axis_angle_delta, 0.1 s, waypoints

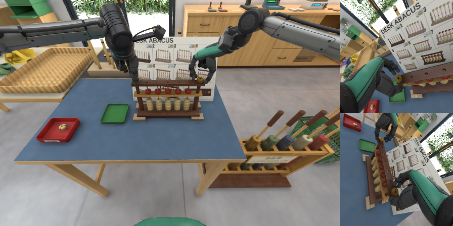R 596 -115 194, 0 -1 -100, 64 77 0, 35, tips 15 22 124, 24 72 125, 6 72 125, -10 40 66, -21 39 59. L 597 135 195, 0 -1 -100, -95 -31 0, 35, tips 16 -22 124, 24 -72 126, 6 -72 125, -10 -40 66, -22 -40 60. Base. Camera 158 0 475, 68 0 -74, 0 -100 0

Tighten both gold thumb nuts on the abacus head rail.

right position: 0.1 -0.1 -0.1; rotation: 0.02 0.02 1.00 26.0; gripper: 3.5; thumb: 0.0 0.0 0.0; index: 0.0 -0.1 0.0; middle: 0.0 0.1 0.0; ring: 0.0 0.0 0.0; little: 0.0 0.0 -0.1
left position: 0.1 0.1 0.0; rotation: 0.02 0.00 1.00 26.4; gripper: 3.6; thumb: 0.0 0.0 0.0; middle: 0.1 0.0 0.0; ring: 0.0 -0.1 -0.1; little: 0.0 0.0 -0.1
base: 0.0 0.0 0.0
